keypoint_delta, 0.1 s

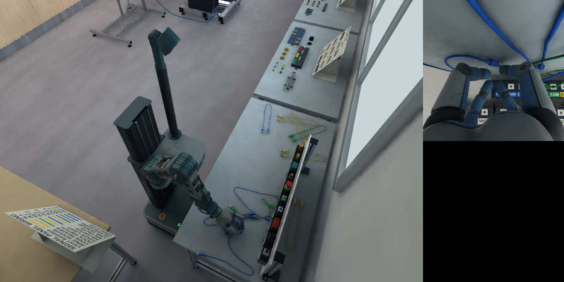R 137 1342 407, 73 59 -35, 68 -57 46, 16, tips 0 -20 155, 29 0 158, 0 15 152, -13 0 152. Base. Camera 1385, -1 81 59, 100 1 0

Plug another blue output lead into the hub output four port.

R494482503492507495507494506t500496502i498500500m500509504r490500504 B500500500
